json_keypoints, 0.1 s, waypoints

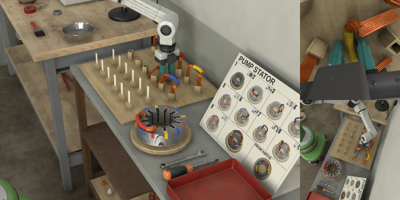R 830 -76 23, -1 0 -100, -100 6 1, 28. Base. Camera -132 -1470 1007, 44 71 -55, 84 -54 -1
{"arm": {"points": [830.6, -75.7, 142.8, 853.9, -77.5, 22.7, 806.0, -74.4, 22.9]}, "base": [0.0, 0.0, 0.000]}

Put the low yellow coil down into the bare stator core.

{"arm": {"points": [830.4, -75.5, 143.5, 854.2, -77.6, 23.5, 806.3, -74.1, 23.5]}, "base": [0.3, -0.2, 0.000]}
